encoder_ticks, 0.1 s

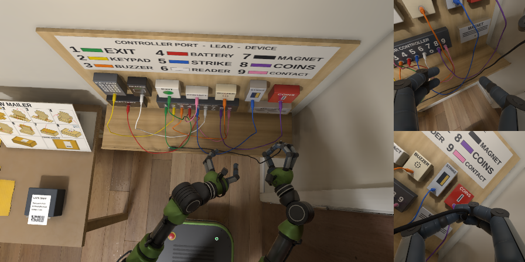R joints 25 -11 118 60 -65 -16, 585 -285 297, 98 6 20, -10 -69 71, 0, tips 0 -8 128, 12 1 128, -12 12 131. L joints -34 1 114 31 -66 72, 527 -112 203, 77 -28 -57, -45 -87 -18, 72, tips 0 45 144, 12 -44 145, -12 -44 145. Torso joints 691. Base. Camera 394 -37 1268, 22 3 -98, 5 -100 -2
2328,1927,3391,2731,1305,1871,0,0,-8,128,12,1,128,-12,12,131,1657,2054,3340,2398,1294,2862,72,0,45,144,12,-44,145,-12,-44,145,691,0,0,2048

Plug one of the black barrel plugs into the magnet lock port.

2340,1948,3391,2751,1356,1693,0,0,2,123,12,-4,124,-12,-6,118,1659,2039,3344,2412,1321,2876,49,0,32,129,12,-31,131,-12,-31,131,691,0,0,2048
